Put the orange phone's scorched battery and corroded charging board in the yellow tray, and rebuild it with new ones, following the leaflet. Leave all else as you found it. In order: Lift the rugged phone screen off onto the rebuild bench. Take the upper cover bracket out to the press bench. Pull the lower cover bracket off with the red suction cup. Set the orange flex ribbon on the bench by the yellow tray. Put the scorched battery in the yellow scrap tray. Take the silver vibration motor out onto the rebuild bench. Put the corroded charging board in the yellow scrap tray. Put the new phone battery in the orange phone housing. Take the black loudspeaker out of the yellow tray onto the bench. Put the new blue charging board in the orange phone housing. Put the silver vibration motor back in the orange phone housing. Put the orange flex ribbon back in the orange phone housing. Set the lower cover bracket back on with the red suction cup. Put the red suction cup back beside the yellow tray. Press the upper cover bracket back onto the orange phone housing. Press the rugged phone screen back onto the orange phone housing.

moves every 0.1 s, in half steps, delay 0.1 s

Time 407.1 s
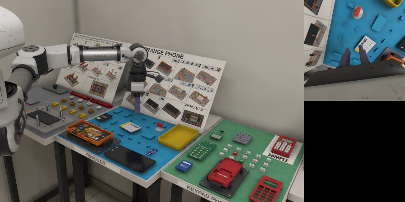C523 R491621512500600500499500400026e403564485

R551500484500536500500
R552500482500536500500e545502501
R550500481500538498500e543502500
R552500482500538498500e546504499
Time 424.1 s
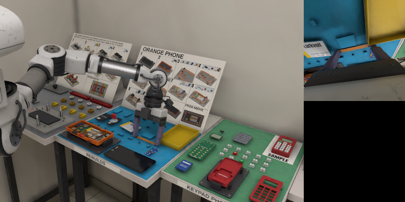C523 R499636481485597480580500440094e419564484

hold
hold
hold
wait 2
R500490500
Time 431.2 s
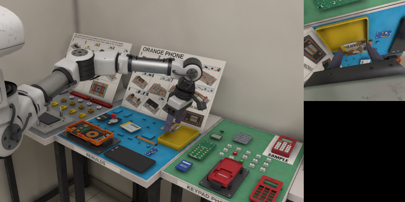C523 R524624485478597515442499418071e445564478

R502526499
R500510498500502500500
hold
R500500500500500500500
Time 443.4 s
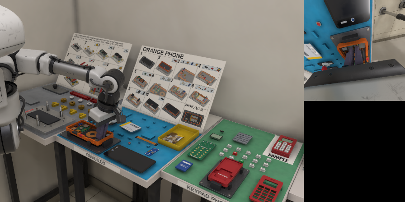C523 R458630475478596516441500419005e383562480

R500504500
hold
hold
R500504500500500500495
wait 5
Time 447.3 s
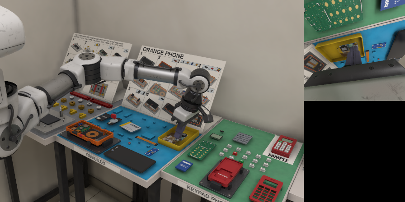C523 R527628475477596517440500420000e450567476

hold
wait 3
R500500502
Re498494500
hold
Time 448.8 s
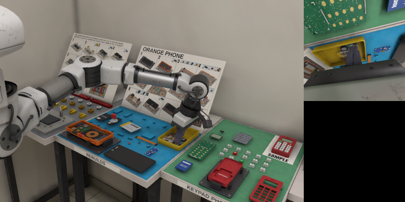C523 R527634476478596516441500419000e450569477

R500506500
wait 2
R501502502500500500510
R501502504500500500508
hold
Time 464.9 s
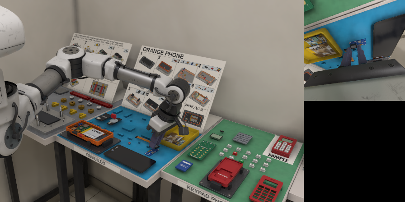C523 R506632466473594521437500422018e437564481

hold
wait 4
R497510505
R492518508
R492518506
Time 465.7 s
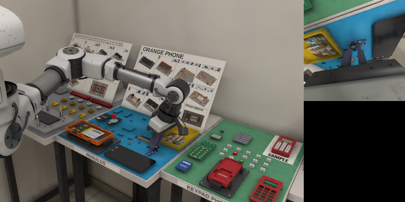C523 R506633467473594521437500422018e436564481

R498512501
R502508500
hold
hold
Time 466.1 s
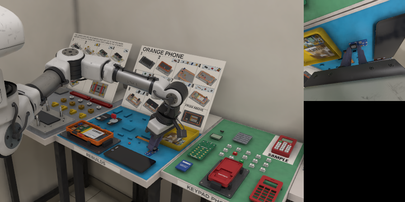C523 R505635468473594522437500422018e436565482

hold
R505490497
R510480494
R508480494
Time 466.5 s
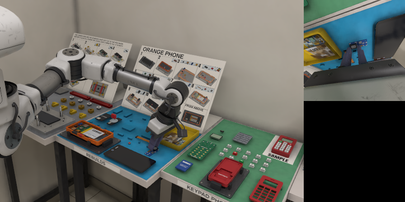C523 R506634467473594521437500422018e436565481

hold
hold
hold
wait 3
R497510503
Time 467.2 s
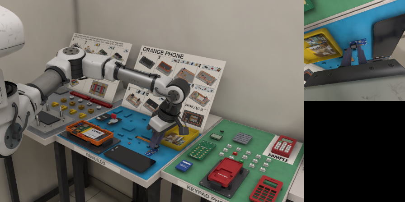C523 R507632467473594521437500422018e437564481

R492518506
R492518506
R497512503
R500506500
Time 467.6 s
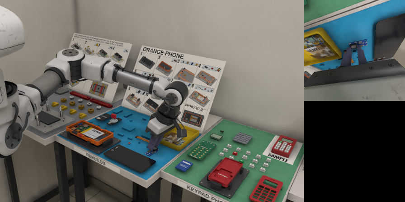C523 R505635468473594521437500422018e436566482

hold
hold
R505492495e503490497
R510480492e508482494
R510480494e507488496
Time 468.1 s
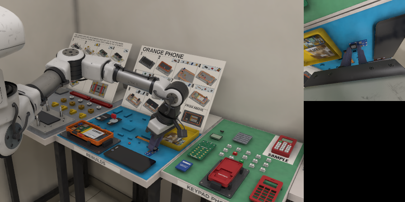C523 R506634467473594521437500422018e436565481

hold
hold
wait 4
R495508503
R490516506
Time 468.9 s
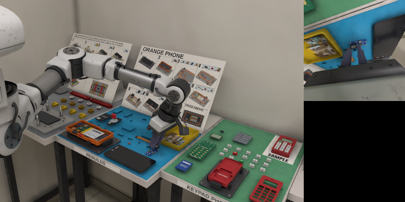C523 R507632467473594521437500422018e437564481

R492518506
R497514503
hold
R500504500
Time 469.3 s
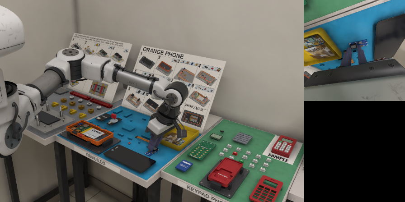C523 R505635468473594521437500422018e436565482

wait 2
R505490495
R510480494
R508480494
hold
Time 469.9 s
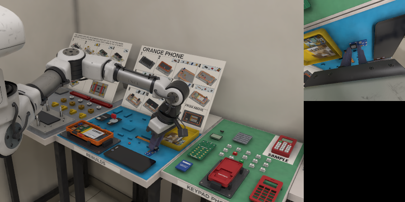C523 R506633467473594521437500422018e436565481

hold
hold
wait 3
R497510505
R492518506
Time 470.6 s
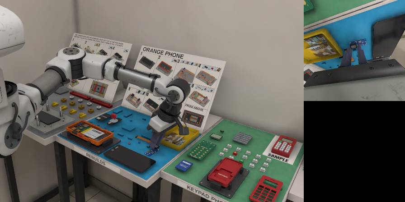C523 R507632466473594521437500422018e437564481

R492518506
R497512503
R500506500
hold
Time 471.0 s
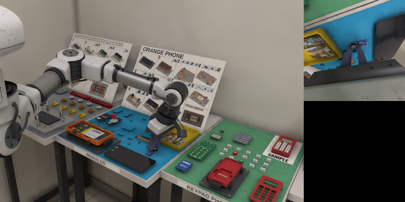C523 R505635468473594521437500422018e436566482

hold
R505492497e503490497
R510480494e505484495
R510480494
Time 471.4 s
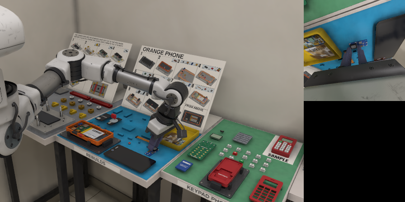C523 R506634467473594521437500422018e436565481

R503490497
hold
hold
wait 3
R495510503
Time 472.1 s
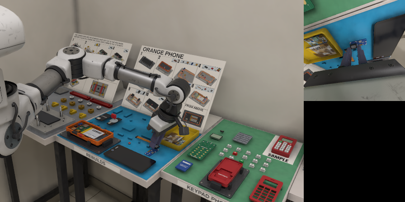C523 R507632467473594521437500422018e437564481

R492518506
R493518504
R498512501
R500506500
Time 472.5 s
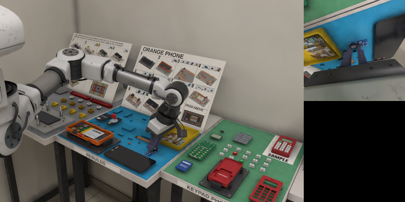C523 R505635467473594521437500422018e436565482

hold
hold
R505490497
R510478494
R510480494
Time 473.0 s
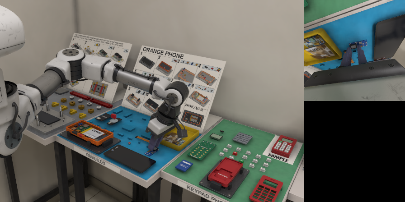C523 R506634467473594521437500422018e436565481

hold
hold
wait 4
R495508505
R490516506
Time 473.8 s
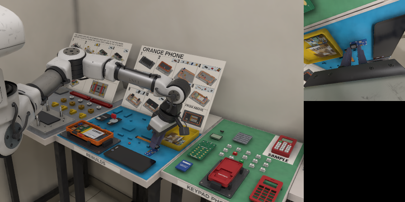C523 R507632466473594521437500422018e437564481

R490518506498500500500
R497514503
Re498496500
hold
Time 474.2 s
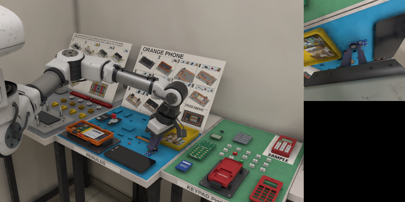C523 R505635467473594521437499422018e435566482

R500504500
hold
R502502499
R505490495
R510480494
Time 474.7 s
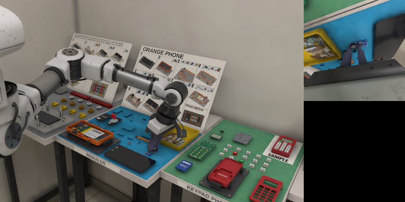C523 R505635467473594521437499422018e435565482

R507480496
hold
hold
R500500500
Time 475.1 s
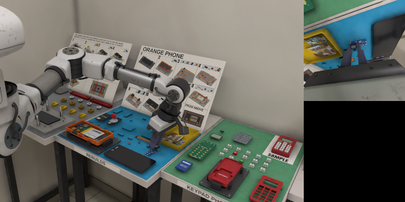C523 R507632467474594521437499422018e436564481

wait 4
R495510503
R492518506
R492518506500502500500
R498512501
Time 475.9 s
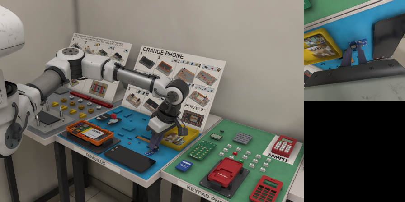C523 R506634467473594521437499422018e436565481

R500508500
hold
hold
hold
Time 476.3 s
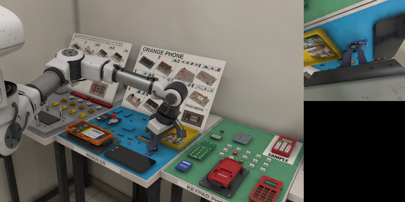C523 R505635468474594521436500423018e435566482

hold
hold
R502504499
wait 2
R502500499
R502496499
hold
